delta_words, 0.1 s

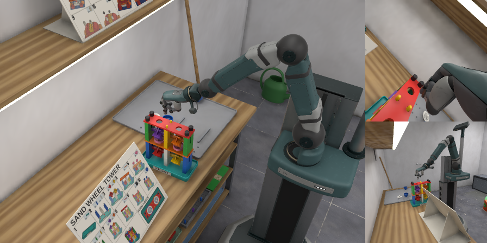R -37 1040 1246, -28 95 11, -88 -30 37, 0, tips 21 44 80, 18 46 124, 6 43 74. Base. Camera 1332, 2 66 75, 100 -3 0

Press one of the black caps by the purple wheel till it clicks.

R left 41 down 1 away 22 tipleft 1t500500500i499501501m500500500 B500500500
